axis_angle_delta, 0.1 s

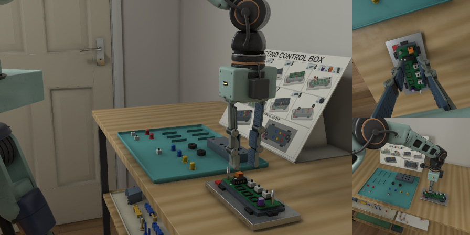R 640 57 84, 1 0 -100, 80 61 0, 30. Base. Camera 708 -655 338, -28 93 -24, 96 29 0

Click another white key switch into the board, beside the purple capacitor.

position: -3.9 2.9 1.0; rotation: -0.61 0.77 0.15 0.2
base: 0.0 0.0 0.0
